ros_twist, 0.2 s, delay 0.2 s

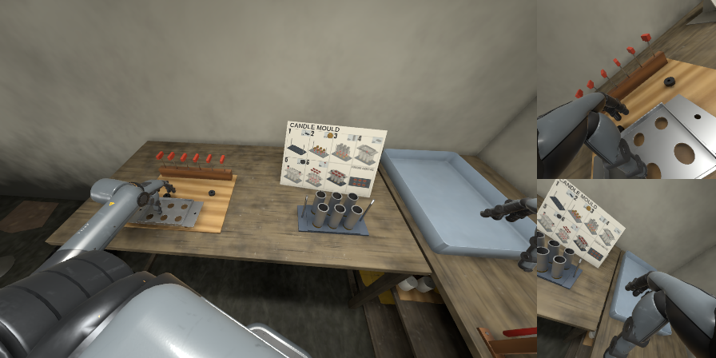R 514 -328 298, 0 -1 -100, 99 15 -1, 96, tips 17 -13 122, 29 106 123, 6 107 125, -18 107 121. L 338 618 77, 8 3 -100, -92 -37 -9, 85, tips 17 4 124, 28 -97 125, 6 -97 125, -13 -40 67. Base. Head 27 45. Camera 122 38 647, 63 32 -70, 46 -89 0

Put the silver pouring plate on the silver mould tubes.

right_twist: {linear: {x: 0.000, y: 0.000, z: 0.000}, angular: {x: 0.00, y: 0.00, z: 0.00}}
right_gripper: {position: 0.096}
right_thumb: {thumb_x: 0.000, thumb_y: 0.000, thumb_z: 0.000}
right_index: {index_x: 0.000, index_y: 0.000, index_z: 0.000}
right_middle: {middle_x: 0.000, middle_y: 0.000, middle_z: 0.000}
right_ring: {ring_x: 0.000, ring_y: 0.000, ring_z: 0.000}
left_twist: {linear: {x: 0.000, y: 0.003, z: -0.001}, angular: {x: -0.01, y: 0.00, z: 0.04}}
left_gripper: {position: 0.085}
left_thumb: {thumb_x: 0.000, thumb_y: 0.000, thumb_z: 0.000}
left_index: {index_x: 0.000, index_y: 0.000, index_z: 0.000}
left_middle: {middle_x: 0.000, middle_y: 0.000, middle_z: 0.000}
left_ring: {ring_x: 0.000, ring_y: 0.000, ring_z: 0.000}
cmd_vel: {linear: {x: 0.000, y: 0.000}, angular: {z: 0.00}}
head: {pan: 0.00, tilt: 0.00}
